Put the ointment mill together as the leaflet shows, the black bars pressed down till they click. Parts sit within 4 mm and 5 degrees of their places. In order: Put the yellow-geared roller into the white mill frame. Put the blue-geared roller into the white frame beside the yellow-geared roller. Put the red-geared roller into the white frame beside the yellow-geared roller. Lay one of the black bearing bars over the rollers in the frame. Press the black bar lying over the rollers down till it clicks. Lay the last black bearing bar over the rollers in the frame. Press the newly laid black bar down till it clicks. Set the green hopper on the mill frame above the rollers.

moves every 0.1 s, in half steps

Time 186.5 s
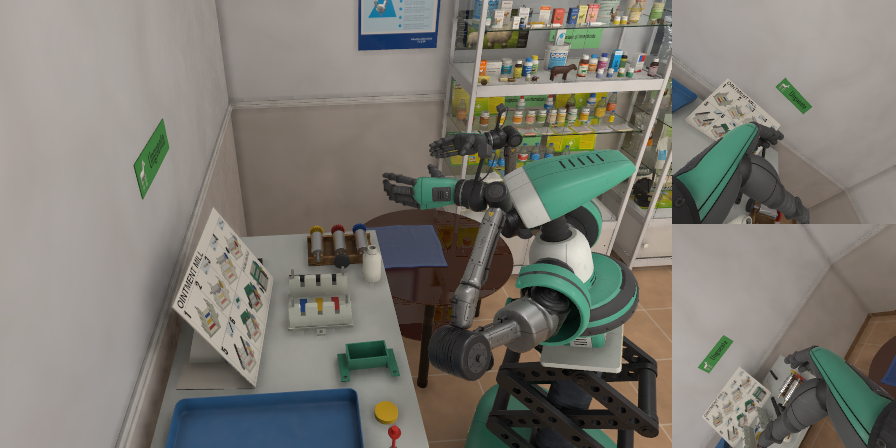C532 R588669619428511432433513573096t515488623i521606624m504606625r487607622l472604602e657745631 L545638519464510593593496537096t515512623i521394624m504394625r487393622l472396602e562693430

hold
Re523496507
Re559486518
Re584476525 L502498500
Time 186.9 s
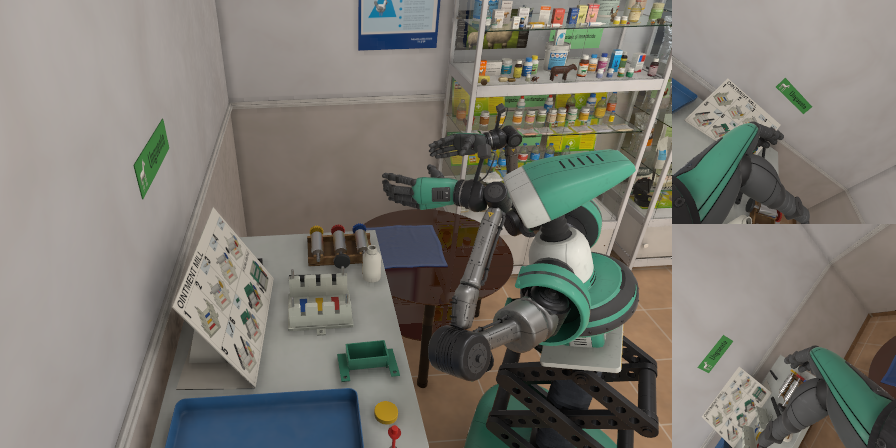C532 R588669619428511432433513573096t515488623i521606624m504606625r487607622l472604602e663743632 L545638519464510593593496537096t515512623i521394624m504394625r487393622l472396602e562693430

Re592468524
R502498500e589464518
Re584460513
Re578458508
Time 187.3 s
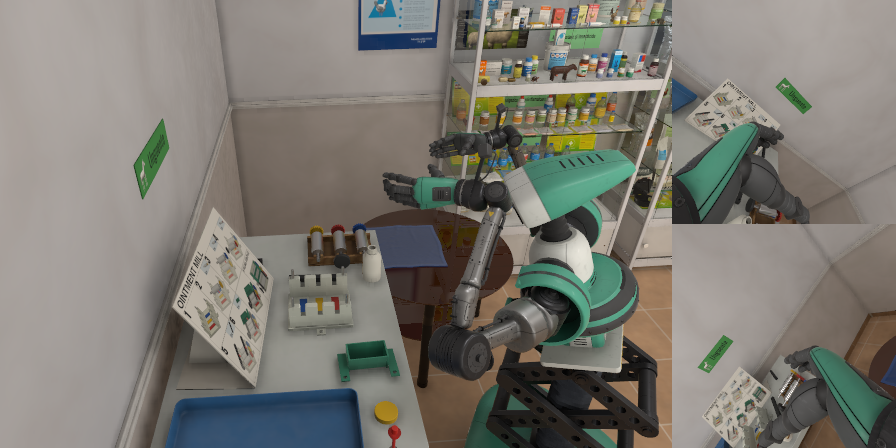C532 R588669619427511432433513573096t515488623i521606624m504606625r487607622l472604602e681736636 L545638519464510593593496537096t515512623i521394624m504394625r487393622l472396602e562693430

Re571456504
Re565456501
Re556458498
R500500498
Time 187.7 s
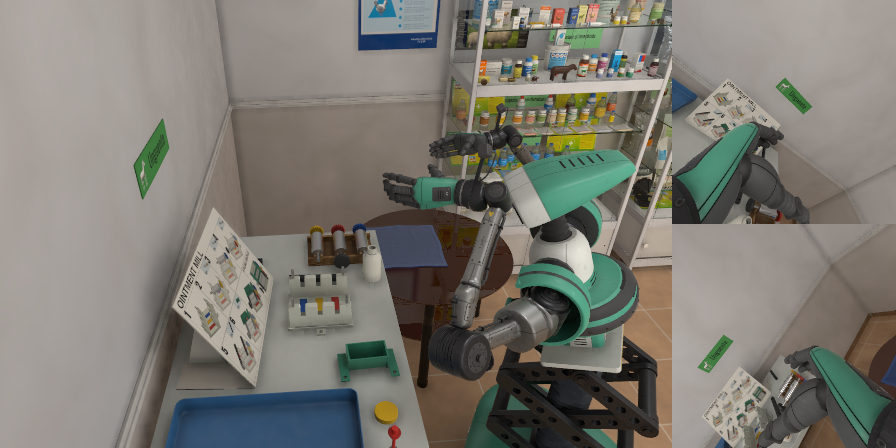C532 R588669619427511432433513573096t515488623i521606624m504606625r487607622l472604602e694727636 L545638519464510593593496537096t515512623i521394624m504394625r487393622l472396602e562693430

Re516486498
hold
hold
hold
R502496500 L502498500
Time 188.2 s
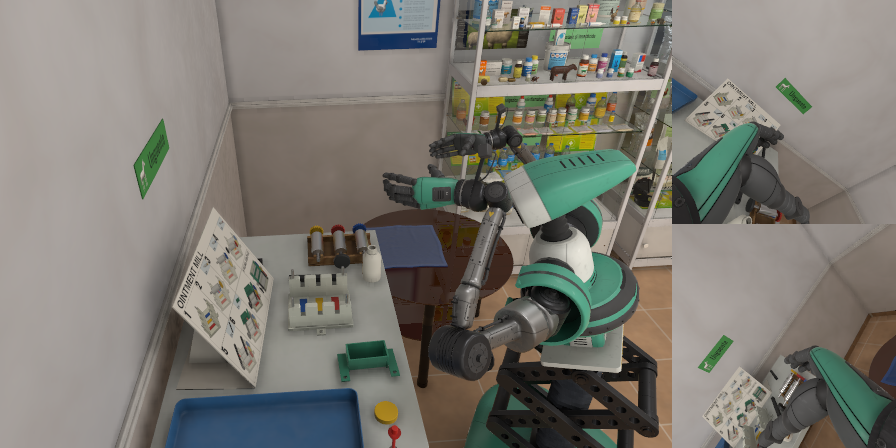C532 R588669619427511432433513573096t515488623i521606624m504606625r487607622l472604602e696726636 L545638519464510593593496537096t515512623i521394624m504394625r487393622l472396602e562693429

R502488500e498492500 L504488497e495496509
R504476499e500480498 L506476497500500502500e494488513
R506464497500500502500e505466495 L506464497e499476510
R506454497e507454495 L506456497e501468510
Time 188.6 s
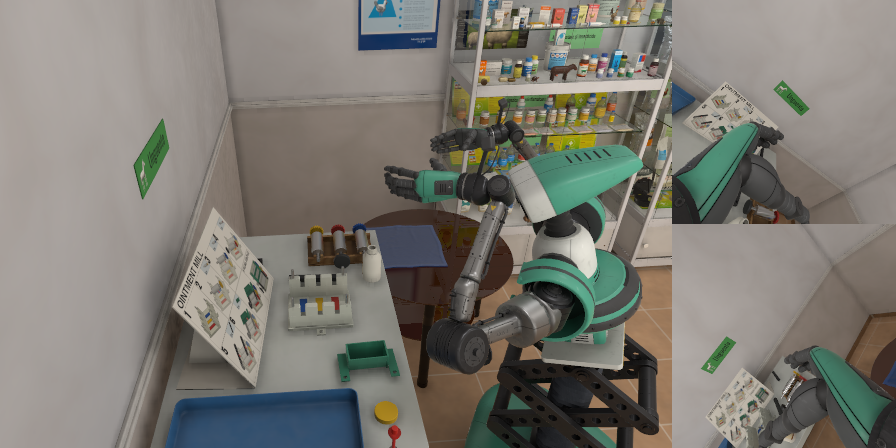C532 R589663619427510432433513573096t515488623i521606624m504606625r487607622l472604602e696722636 L546633519464510593593497537096t515512623i521394624m504394625r487393622l472396602e561690432

R504448497e510444497 L504448497e502462514
R502446500502500500500e510440497 L502448500e502460514
R500454500e509444495 L500454500e507462505
R500454500500500500500e511446494 L500454500e510462501
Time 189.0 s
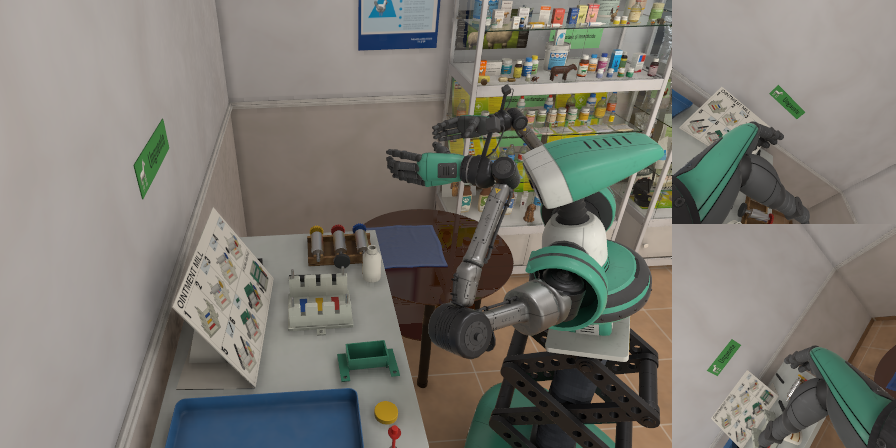C532 R589653619428511432433512573096t515488623i521606624m504606625r487607622l472604602e698710635 L547622518464510593593497536096t515512623i521394624m504394625r487393622l472396602e562682434

R500456500e511446494 L500456500e510462501
R500458500e511450494 L500458500e510464501
R500458500e509450495 L498458500e510464501
R500458500e511450494 L498458500e510464499
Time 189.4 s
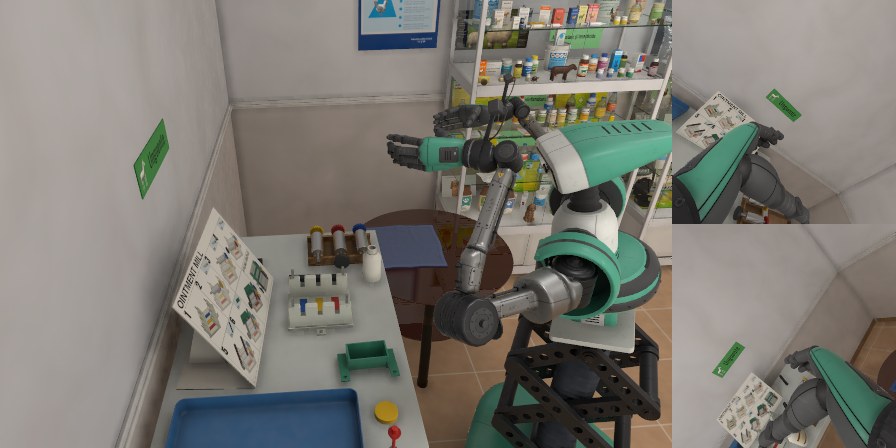C532 R590645618428510432433512573096t515488623i521606624m504606625r487607622l472604602e700699634 L547614518464510593593497536096t515512623i521394624m504394625r487393622l472396602e564674434

R500458500e511446494 L500458500e508464501
R500460500e511448494 L500460500e510464501
R500456500e509446495 L500456502e508462503
R498456500e509444495 L498456502e508462503
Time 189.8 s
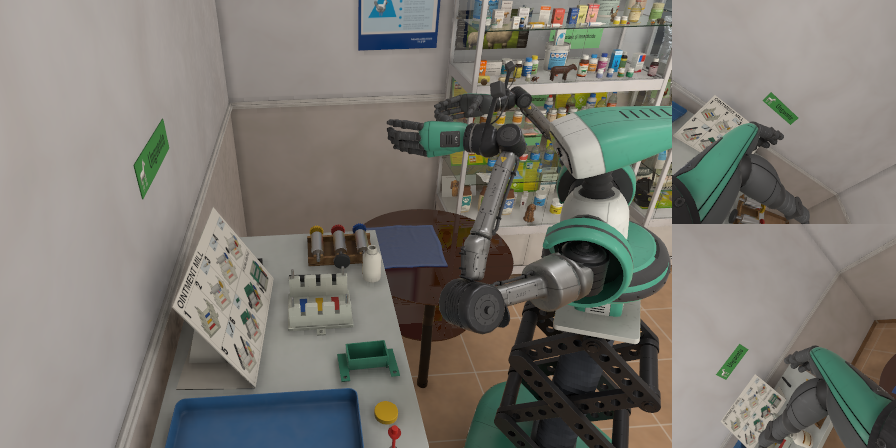C532 R590635618428510432433512573096t515488623i521606624m504606625r487607622l472604602e702689633 L547604519464509593593497536096t515512623i521394624m504394625r487393622l472396602e566667435

R498454502e510442497 L498456502e508460503
R498460502e510448497 L498460500e508464503
R500460500e508450497 L498462500e507466505
R500460500e508450497 L498458500e505466507
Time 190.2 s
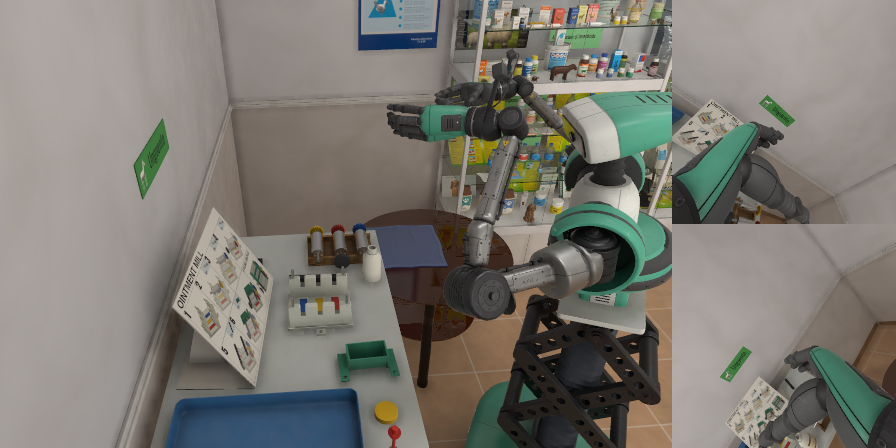C532 R589627619428510432433512573096t515488623i521606624m504606625r487607622l472604602e704678632 L546596519464510593593497536096t515512623i521394624m504394625r487393622l472396602e567659435

R498460500e506450497 L498460500e503468510
R498462500e506454497 L500462500e505470507
R498460500e506452497 L498462502e503468510
R500462500e506454497 L498462500e504470512
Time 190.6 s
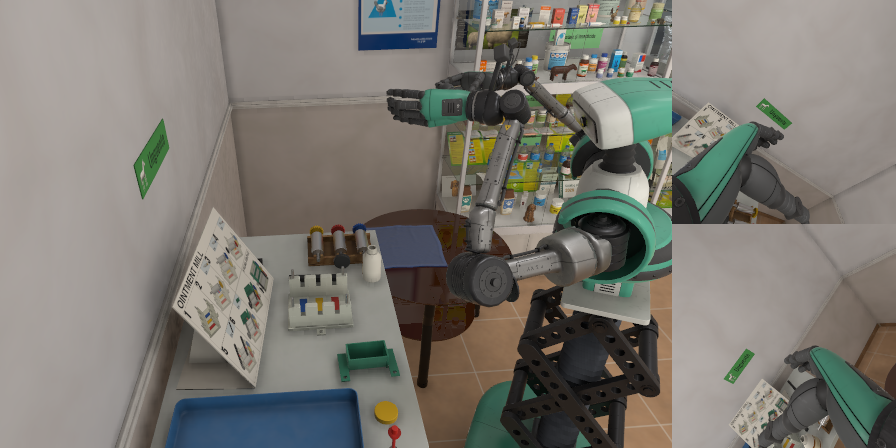C532 R589620619428510432433512573096t515488623i521606624m504606625r487607622l472604602e706668632 L546589519464509593593497537096t515512623i521394624m504394625r487393622l472396602e568652437

R500464502500500498500e506454497 L498464500e502472514
R498466502e506456497 L498466502e502474516
R498474500e505462495 L498474502e504480514
R498482500e505474495 L498482502e502490516
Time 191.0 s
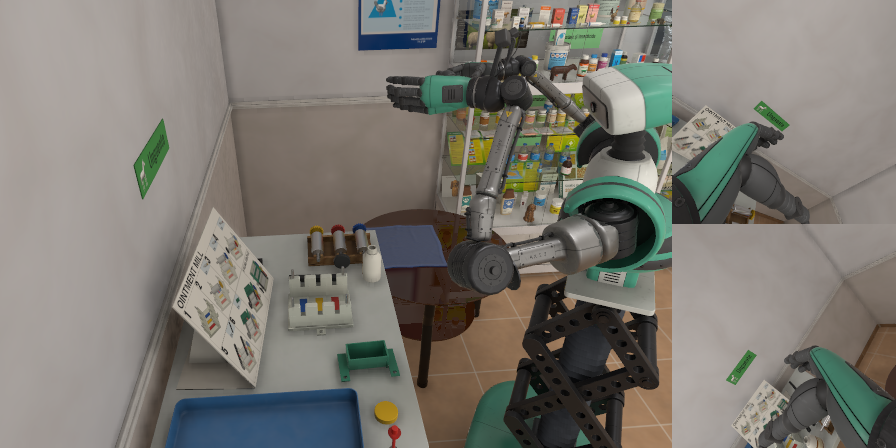C532 R589613619428511432433513573096t515488623i521606624m504606625r487607622l472604602e707659631 L545582519464510593593497537096t515512623i521394624m504394625r487393622l472396602e568648440

L498492500500500498500e498500518
R498500500
hold
hold
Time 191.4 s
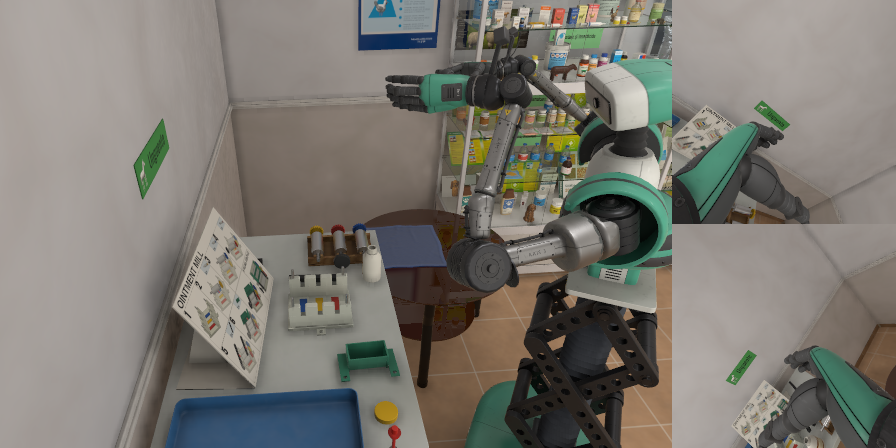C532 R588613619428511432433513573096t515488623i521606624m504606625r487607622l472604602e707658631 L545582519464510593593496537096t515512623i521394624m504394625r487393622l472396602e568648442

hold
L502498500 E498502
E482517
E452543
E417575
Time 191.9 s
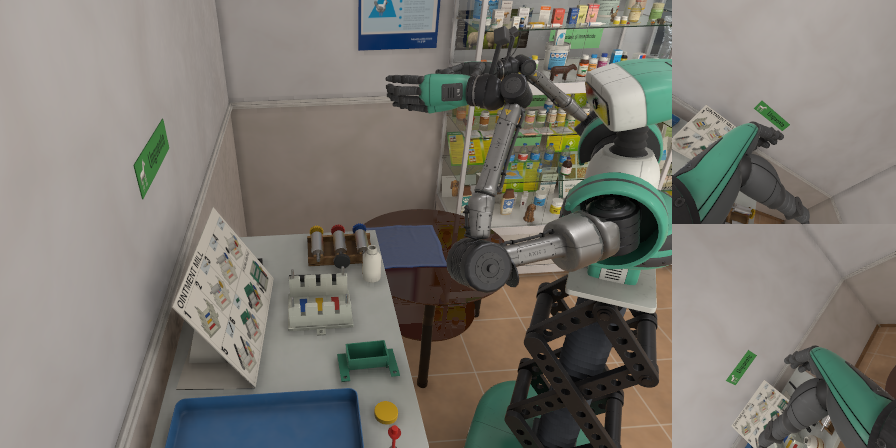C532 R588613619428511432433513573096t515488623i521606624m504606625r487607622l472604602e707658631 L545582519464510593593496537096t515512623i521394624m504394625r487393622l472396602e568648442

E389601
E376613
E383607
E408584
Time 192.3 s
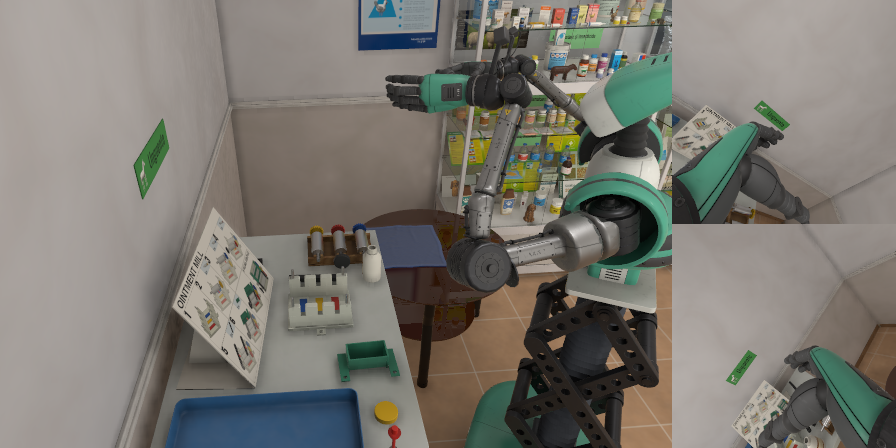C532 R588613619428511432433513573096t515488623i521606624m504606625r487607622l472604602e707658631 L545582519464510593593496537096t515512623i521394624m504394625r487393622l472396602e568648442

E444551
hold
hold
hold
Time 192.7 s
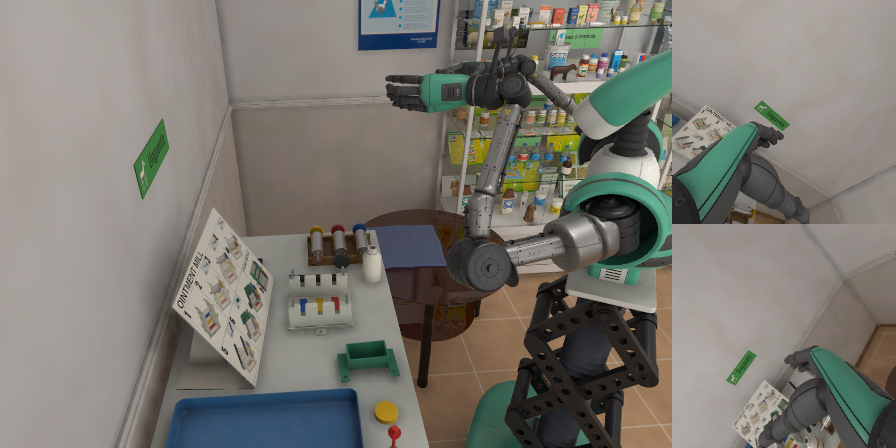C532 R588613619428511432433513573096t515488623i521606624m504606625r487607622l472604602e707658631 L545582519464510593593496537096t515512623i521394624m504394625r487393622l472396602e568648442

hold
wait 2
B501501501
B503503508
B507507519
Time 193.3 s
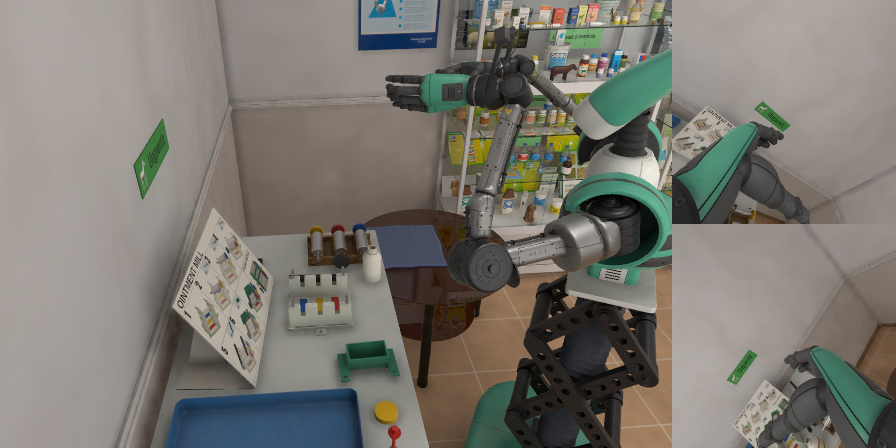C532 R588612619428511431433513573096t515488623i521606624m504606625r487607622l472604602e705657631 L545581519463510592593496537096t515512623i521394624m504394625r487393622l472396602e568648441

B512512532
L493502496500500500500 B517518544
B520523554
B523526564
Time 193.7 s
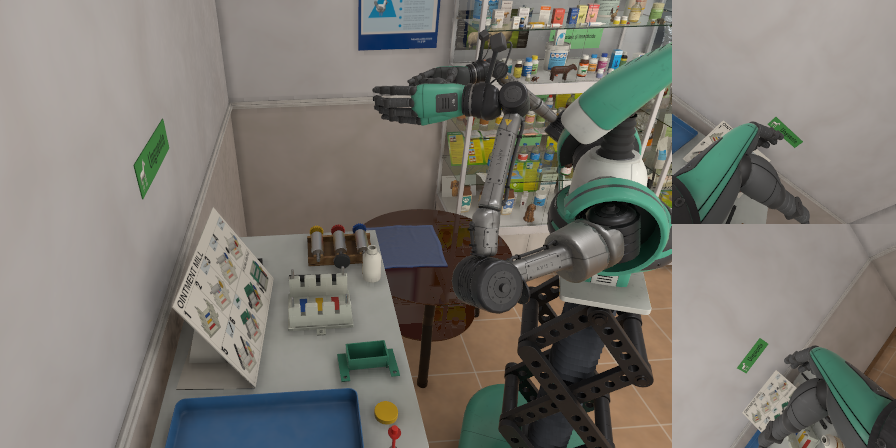C532 R567613606436511424425513565096t515488623i521606624m504606625r487607622l472604602e683657631 L536581502453510588588496548096t515512623i521394624m504394625r487393622l472396602e568648427

L496500493 B526529571
B528532577
B529534581
B529534583
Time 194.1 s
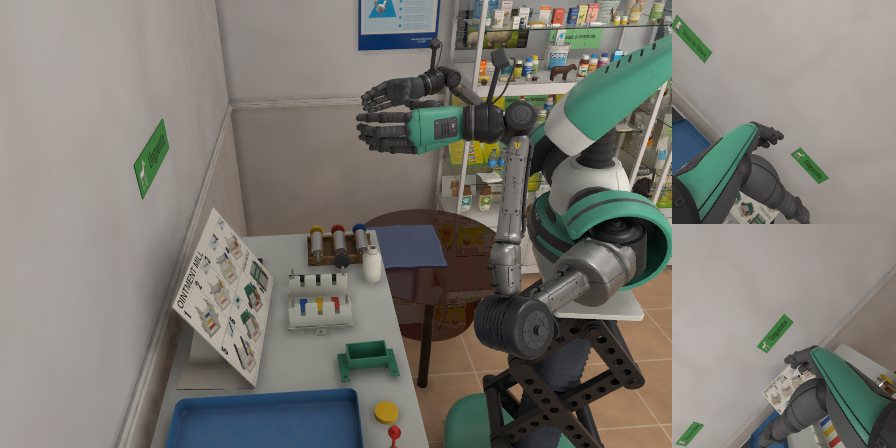C532 R534613575454511412413513547096t515488623i521606624m504606625r487607622l472604602e642657624 L525581467435510576576496565096t515512623i521394624m504394625r487393622l472396602e573648401

B529534583
B529533581
B528532577
B525529571
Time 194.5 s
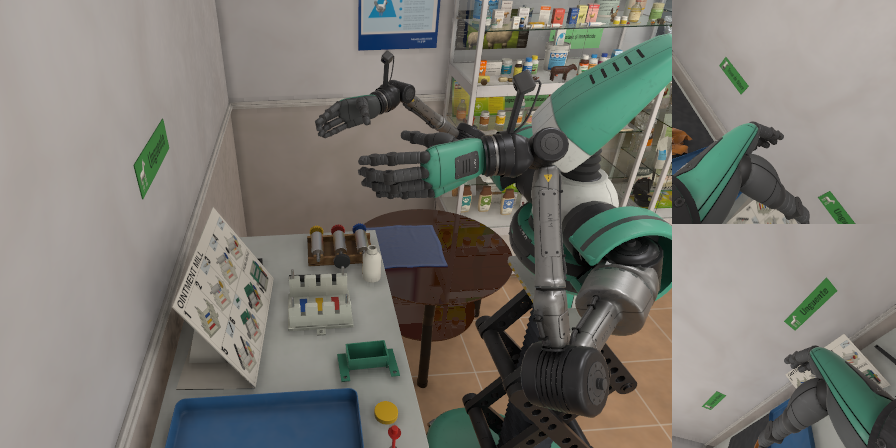C532 R506613535475511404404513526096t515488623i521606624m504606625r487607622l472604602e600657608 L522582427420510559559496581096t515512623i521394624m504394625r487393622l472396602e584648375

B522526563
B519521553
B516517542
B512512531
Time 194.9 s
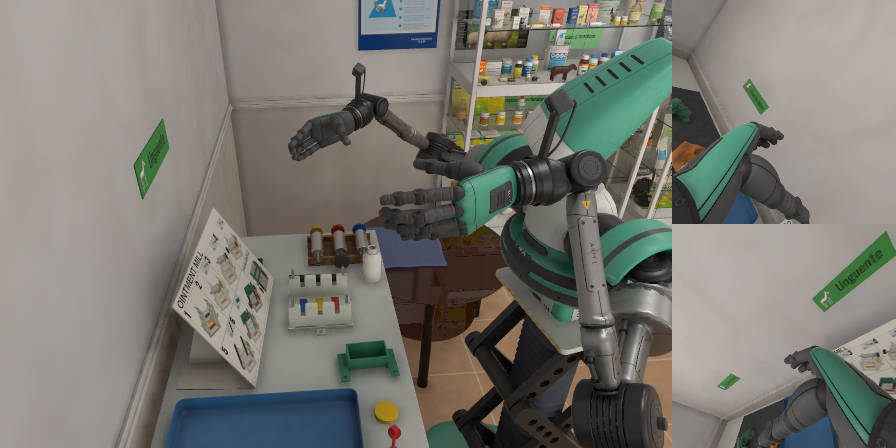C532 R493613504491511401401513511096t515488623i521606624m504606625r487607622l472604602e574657591 L526582400412510546546496589096t515512623i521394624m504394625r487393622l472396602e595648358

B507507519
hold
hold
hold
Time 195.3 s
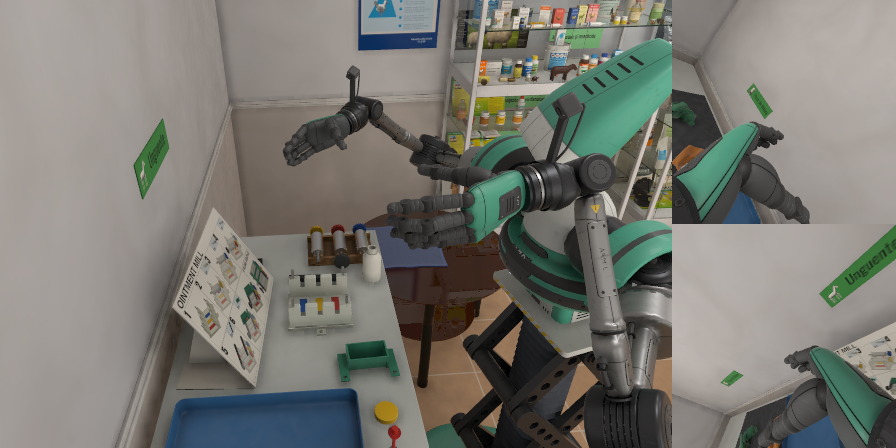C532 R491612498494511401401513508096t515488623i521606624m504606625r487607622l472604602e569657587 L527582395410510543543496590096t515512623i521394624m504394625r487393622l472396602e597648355

hold
hold
hold
hold
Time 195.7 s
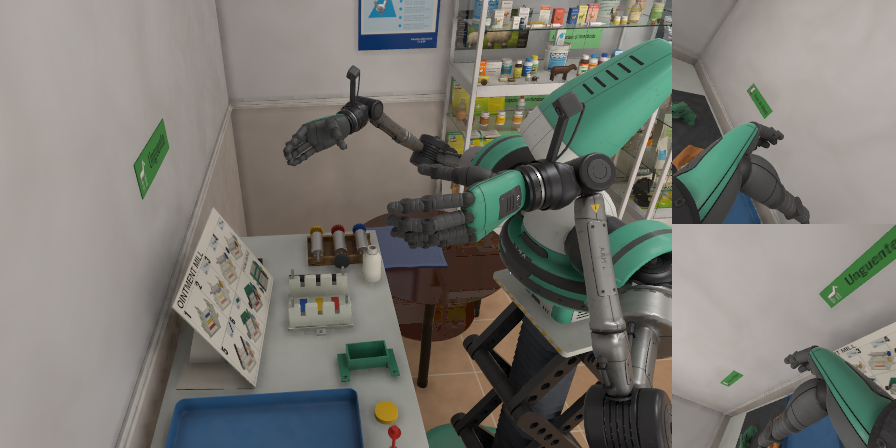C532 R490613498494511401401513508096t515488623i521606624m504606625r487607622l472604602e569657588 L527582395410510543543496590096t515512623i521394624m504394625r487393622l472396602e597648355

hold
hold
hold
R500496498496500498500
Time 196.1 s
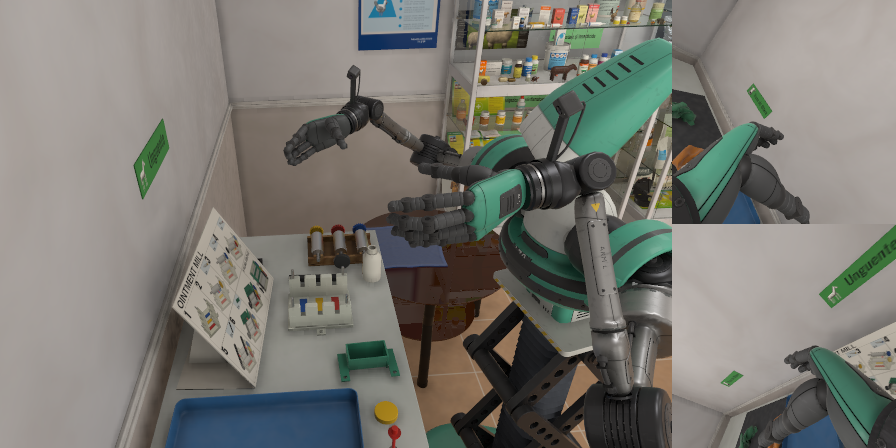C532 R491612498494511401401513508096t515488623i521606624m504606625r487607622l472604602e569657587 L527581396410510543543496590096t515512623i521394624m504394625r487393622l472396602e597648355

R500492496488498497500
R501484494480494496500e500510498
R502476496469492495500e502514498
R500468500457492492500e502516496
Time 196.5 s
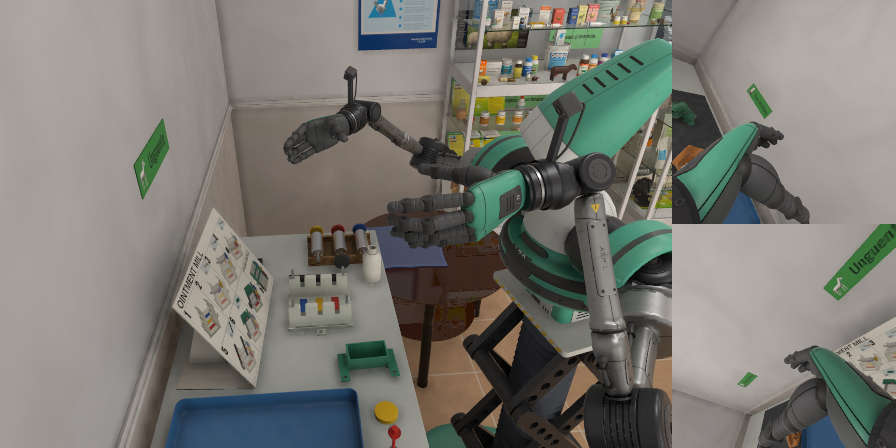C532 R491608497498494400401517501096t515488623i521606624m504606625r487607622l472604602e569659587 L527582395410510543543496590096t515512623i521394624m504394625r487393622l472396602e597648355

R497460506447492489500e501530492
R494454519436492484500e501534488
R487452533428492481500e503536488
R479454552417492478500e505542485
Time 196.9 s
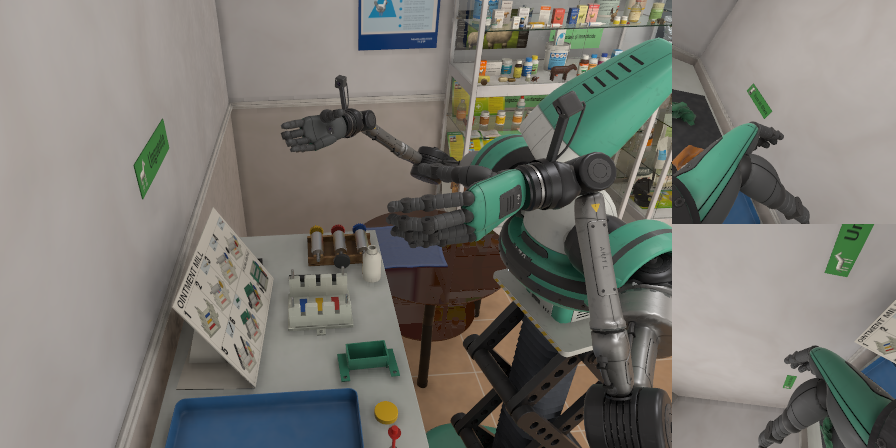C532 R489597502499450413404526486096t515488623i521606624m504606625r487607622l472604602e569665585 L527582395410510543543496590096t515512623i521394624m504394625r487393622l472396602e597648355

R471460575409494477500e506548483
R462474600401496472500e512550481
R450498626394500468500e516552480
R441526651390504465500e520554478
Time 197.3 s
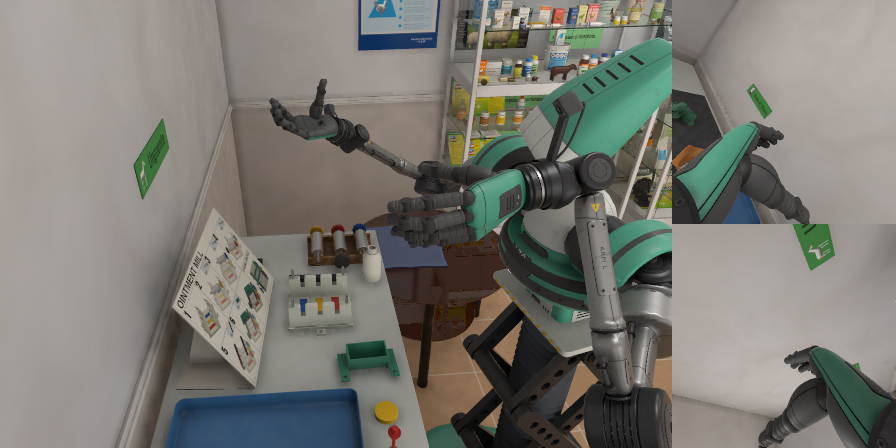C532 R481591522488411457410528467096t515488623i521606624m504606625r487607622l472604602e571675581 L527581395410510543543496590096t515512623i521394624m504394625r487393622l472396602e597648355

R435566669386508461500e524556478
R438606681381514458500e530554475
R448654684377522456500e536554474
R464700681377528452500e539552472
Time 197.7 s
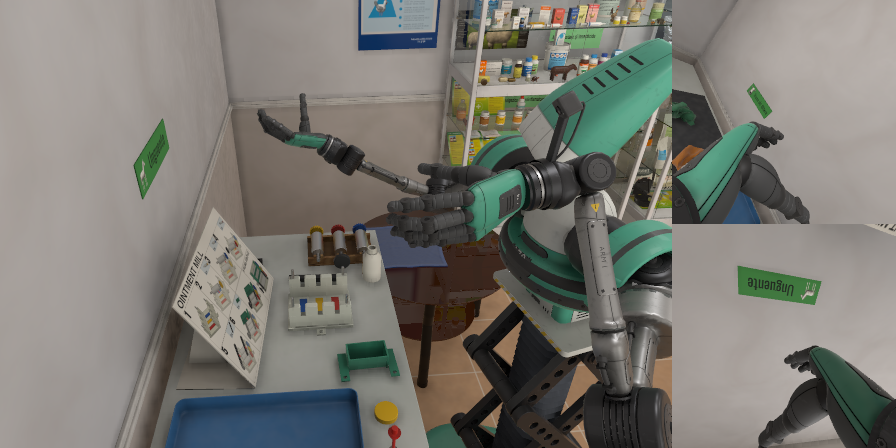C532 R467617565458421545413521455096t515488623i521606624m504606625r487607622l472604602e577686577 L527582396410510543543496590096t515512623i521394624m504394625r487393622l472396602e597648355

R487742674370532451500e543550472
R514756659368534451500e541544472
R533734631373532458500e532532477
R540688600383526472500e520522482
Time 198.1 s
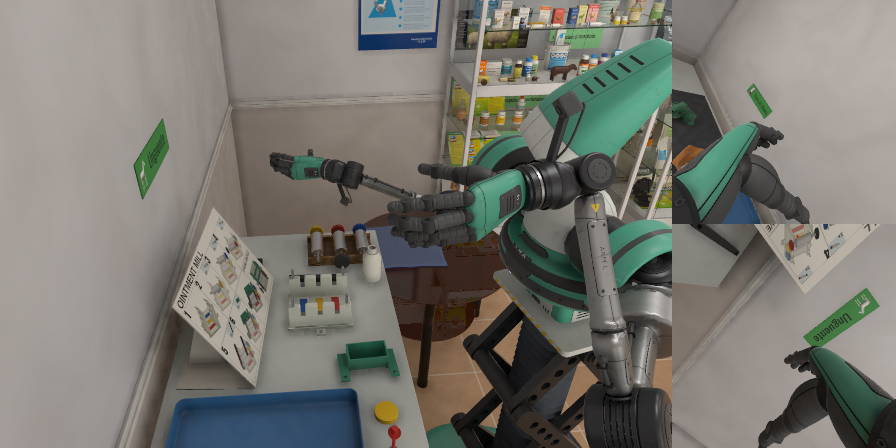C532 R468663595458490590410513459096t515488623i521606624m504606625r487607622l472604602e586695572 L527582395410510543543496590096t515512623i521394624m504394625r487393622l472396602e597648355

R537644573394520485500e513514489
R535616551401516492500e509512491
R535596531407514495500e507510491
R536580515411512499500e507508491
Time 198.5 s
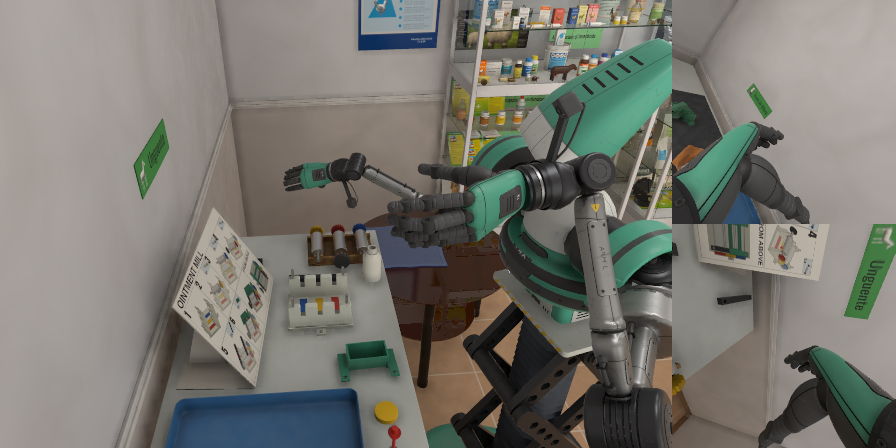C532 R478694606472562573405493469096t515488623i521606624m504606625r487607622l472604602e589698569 L527582395410510543543496590096t515512623i521394624m504394625r487393622l472396602e597648355

R532564503418510500500e507506493
R532552495424508502500e507506493
R529538489430506503500e507506493
R527526487438504504500e507506493
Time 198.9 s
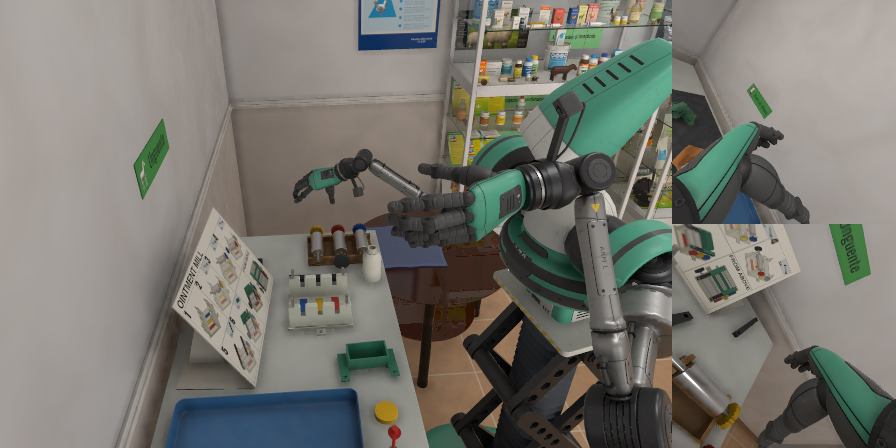C532 R484705603474590534404479482096t515488623i521606624m504606625r487607622l472604602e591699568 L527581396410510543543496590096t515512623i521394624m504394625r487393622l472396602e597648355

R523518486444504504500e506506495
R519510488452502505500e504504496
R517504488462502504500e504504498
R513500491470500503500e504502498
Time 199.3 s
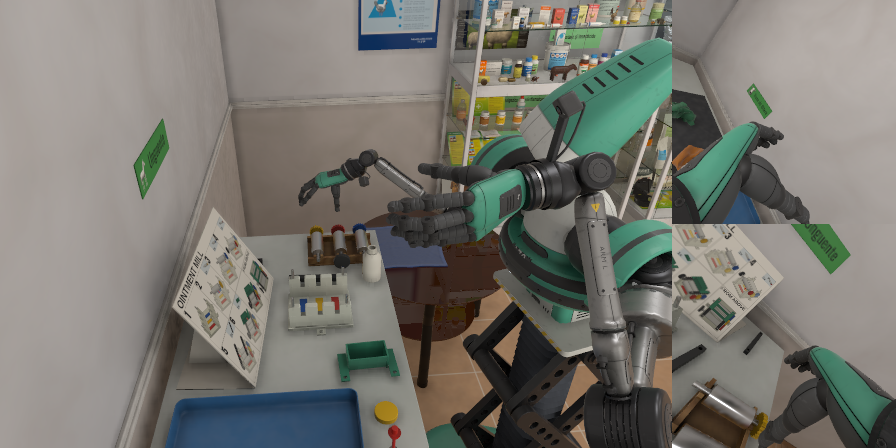C532 R487707600472596507404473491096t515488623i521606624m504606625r487607622l472604602e592700567 L527581395410510543543496590096t515512623i521394624m504394625r487393622l472396602e597648355

R509502493478500502500e502502498
R506498497486500501500e502500498
hold
hold
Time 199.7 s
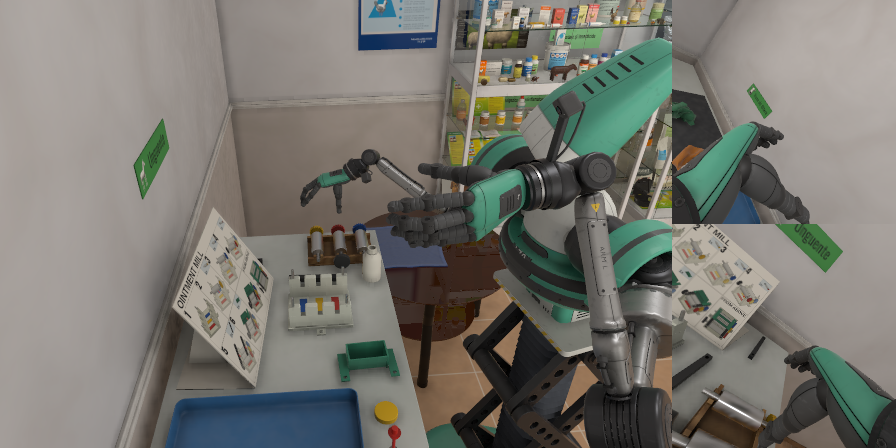C532 R489707599471596496404471494096t515488623i521606624m504606625r487607622l472604602e592701567 L527581396410510543543496590096t515512623i521394624m504394625r487393622l472396602e597648355

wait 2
Ri501500500r500495501
Rm501500500r500472499l501485506
Ri502500500m502500500r501440477l505454502
Rr502443452l507438477
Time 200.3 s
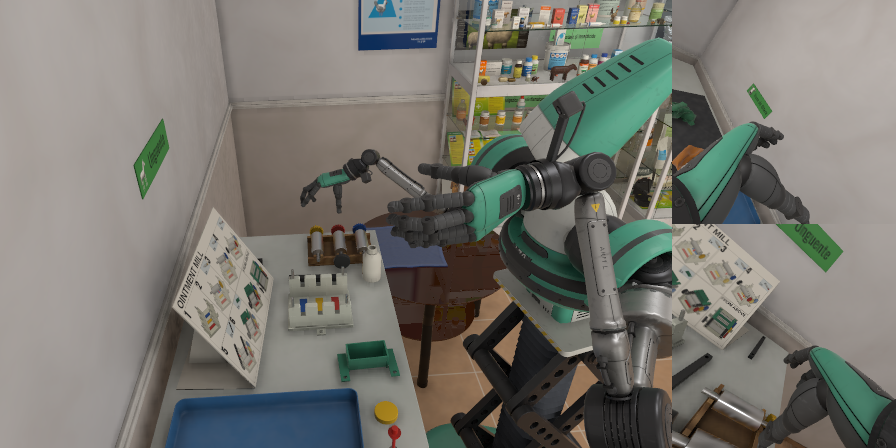C532 R489707599471596497404471494096t515488623i523605624m505606625r486556609l473569608e592700567 L527582395410510543543496590096t515512623i521394624m504394625r487393622l472396602e597648355

Rr505470449l506455454
Rl504484459
Rr500500490l501500482
Rl501500496
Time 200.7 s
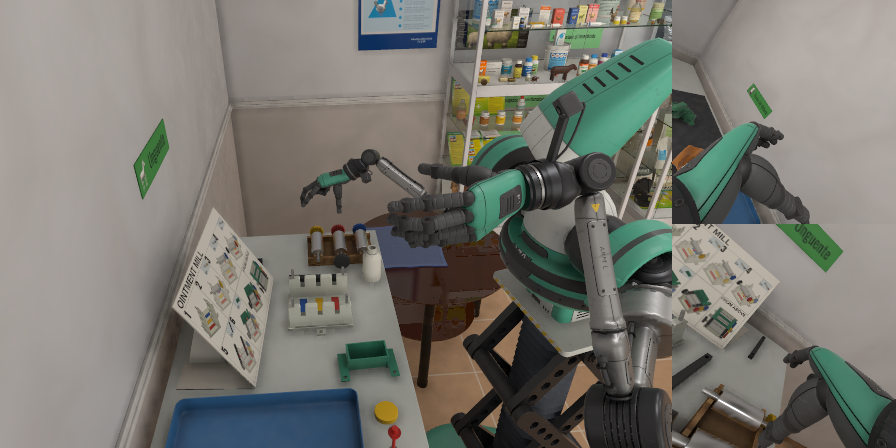C532 R489707599471596497404471494096t515488623i523606624m506606625r490540567l479539562e592700567 L527582395410510543543496590096t515512623i521394624m504394625r487393622l472396602e597648355

R500506500t500504501i500493501m500496500r500500499l501501497
R502524498t500510501i500487501m500490500
R504546498t500511501i501486500m500488500
R504566498502502500500t500513500i501489500m500488500
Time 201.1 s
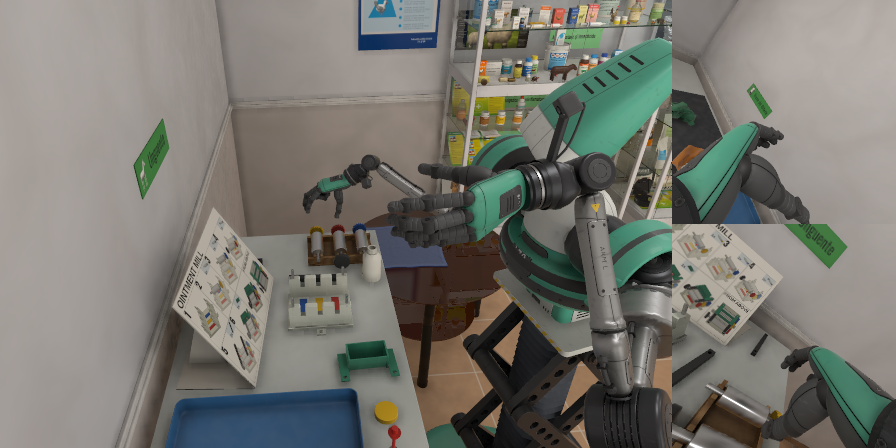C532 R489714599472596497404471494079t515499624i524591625m506595625r490540566l479539560e593702565 L527582395410510543543496590096t515512623i521394624m504394625r487393622l472396602e597648355

R504570498t500512500i500489500m500488500
R500556498t500512500i500494500m500488500
R496536498t500506500i500495500m500495500
R496516498t500502500i500498500
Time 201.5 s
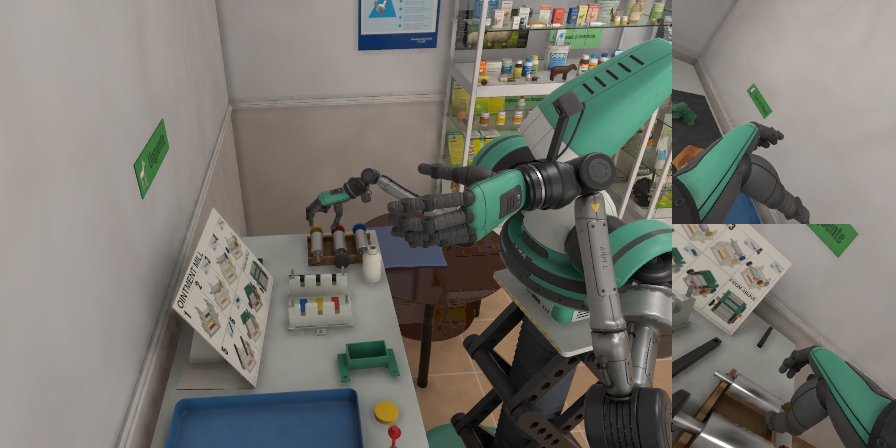C532 R489723598472596498404472495057t515511624i524583625m506583625r490540566l479539560e595704562 L527582395410510543543496590096t515512623i521394624m504394625r487393622l472396602e597648355

Rt501516498i499490499m500492498r500500498l500500498
Rt500501500i500499500m500499500r500500499l500499500
Ri500502500m501500500
Rr500500501l500500501
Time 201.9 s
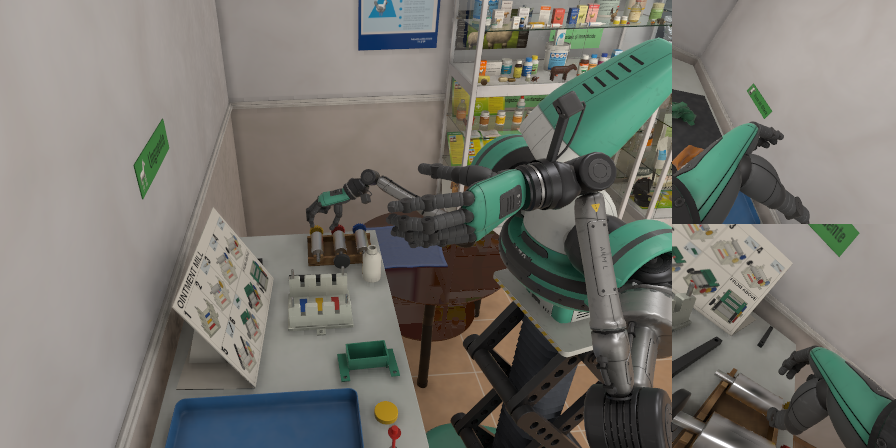C532 R489724598472596498404472495052t515513624i524580625m506582625r490540565l479539560e595704562 L527582395410510543543496590096t515512623i521394624m504394625r487393622l472396602e597648355

hold
hold
R496516498
R491534495498498500500
R485552493
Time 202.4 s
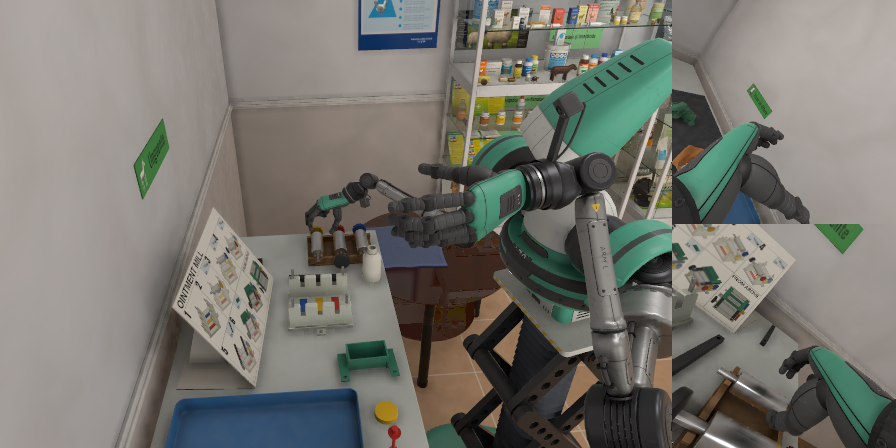C532 R488727598472596497404472494054t515512624i524581625m507582625r490540566l479539560e595704561 L527582395410510543543496590096t515512623i521394624m504394625r487393622l472396602e597648355

R483556496
R483554496
R486544497
R490532499
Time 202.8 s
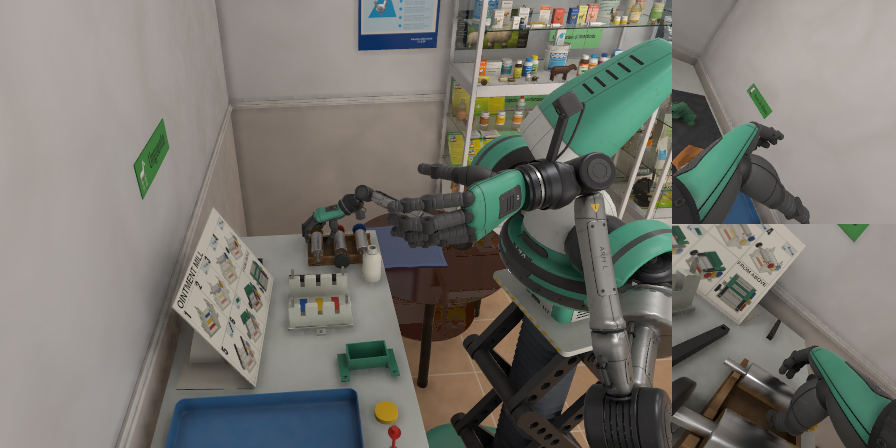C532 R485739597472596497404472494054t515512624i524581625m507582625r490540566l479539560e592705559 L527582395410510543543496590096t515512623i521394624m504394625r487393622l472396602e597648355

R494524499
R496512500
R498504500
hold
hold
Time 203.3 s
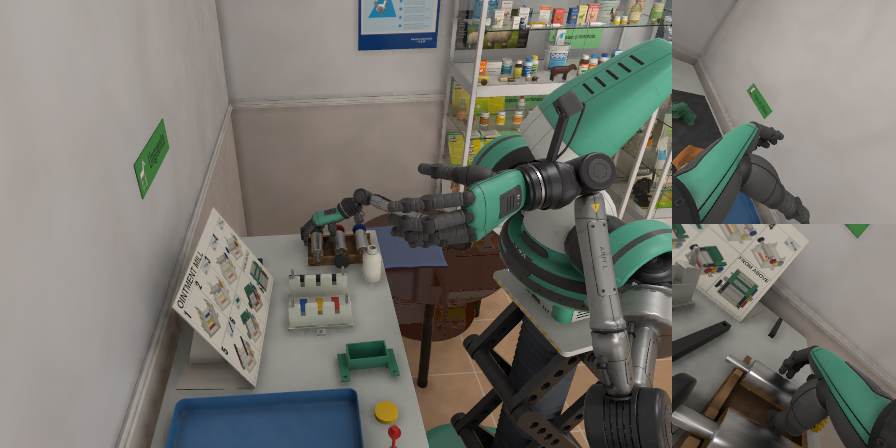C532 R484741597472596497404471494054t515512624i524581625m507582625r490540566l479539560e591705559 L527582395410510543543496590096t515512623i521394624m504394625r487393622l472396602e597648355

Rt500507500i500494500m500495500
Rt500512500i500489500m500489500
Rt500513500i500488500m500488500
Rt500507500i500489500m500488500
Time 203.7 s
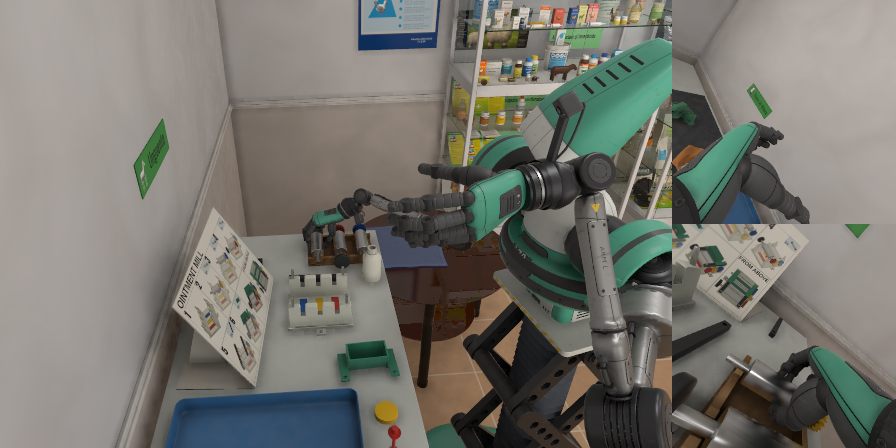C532 R484741597472596497404472494036t515520625i524571626m507571625r490540566l479539560e591705559 L527582395410510543543496590096t515512623i521394624m504394625r487393622l472396602e597648355

Rt500504499i500500499m499501500
Rt501516496i499496498m499497498r500500497l500500498
Rt502527492i498491497m499493496l501500497
Rt502527492i499489497m500490496r500500497
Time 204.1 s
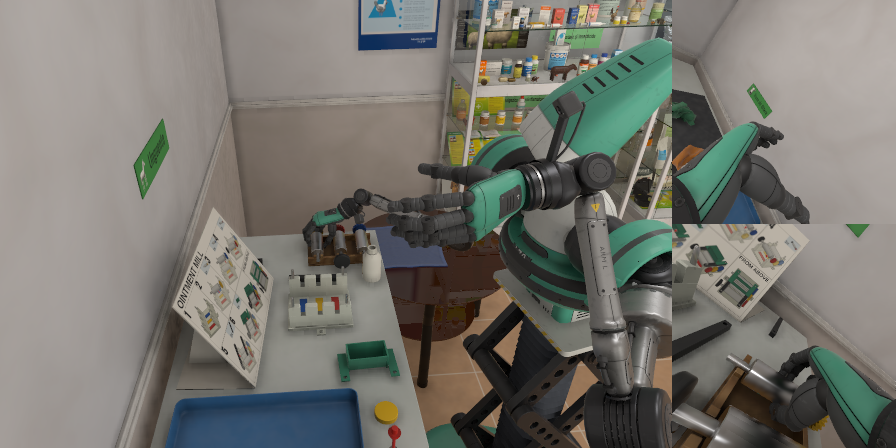C532 R484742597472596497404472494034t515522624i523571625m506571625r490540564l479539558e591705559 L527582396410510543543496590096t515512623i521394624m504394625r487393622l472396602e597648355

Rt502528492i499485497m500487496r500500497l501501497
Rr500500497
Rr500500497l500500498
Rt502529491r500500497l500500498
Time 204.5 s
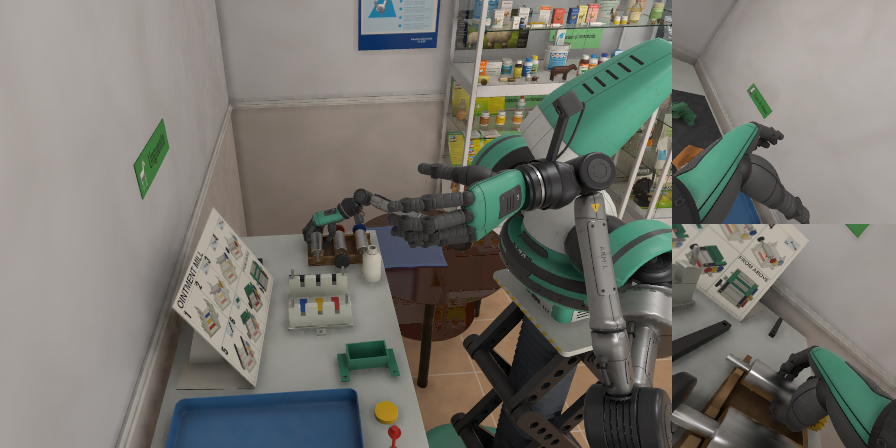C532 R484742597472596497404472494033t515522624i524570625m507570625r490540560l479540555e591705559 L527582396410510543543496590096t515512623i521394624m504394625r487393622l472396602e597648355

hold
R500486500m499489496r500501498l500501498
R500464500
R500436498
